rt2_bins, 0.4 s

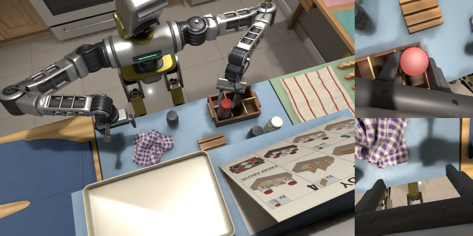R 327 -187 981, 0 0 -100, 0 -100 0, 110. L 344 264 973, 41 -24 -88, -50 -87 0, 47. Base. Camera 713 -22 1849, -38 7 -92, 28 96 -4

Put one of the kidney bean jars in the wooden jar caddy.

0 128 128 128 128 128 128 0 129 128 120 128 128 128 168 128 128 128
